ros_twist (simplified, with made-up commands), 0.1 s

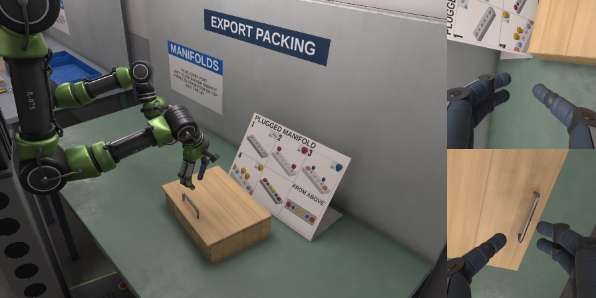R 410 -194 206, -7 -1 -100, -86 -50 7, 36, tips 0 -27 145, 12 26 147, -12 26 147. L 455 60 253, 65 -27 -71, -76 -21 -61, 26, tips 0 22 146, 12 -21 146, -12 -22 146. Base. Camera 102 -1004 871, 38 75 -54, 90 -45 1

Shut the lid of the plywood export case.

right_twist: {linear: {x: 0.009, y: 0.002, z: 0.008}, angular: {x: 0.00, y: 0.00, z: 0.00}}
right_gripper: {position: 0.037}
right_thumb: {thumb_x: 0.000, thumb_y: 0.000, thumb_z: 0.000}
right_index: {index_x: 0.000, index_y: 0.000, index_z: 0.000}
right_middle: {middle_x: 0.000, middle_y: 0.000, middle_z: 0.000}
left_twist: {linear: {x: 0.000, y: 0.000, z: 0.000}, angular: {x: 0.00, y: 0.00, z: 0.00}}
left_gripper: {position: 0.026}
left_thumb: {thumb_x: 0.000, thumb_y: 0.000, thumb_z: 0.000}
left_index: {index_x: 0.000, index_y: 0.000, index_z: 0.000}
left_middle: {middle_x: 0.000, middle_y: 0.000, middle_z: 0.000}
cmd_vel: {linear: {x: 0.000, y: 0.000}, angular: {z: 0.00}}
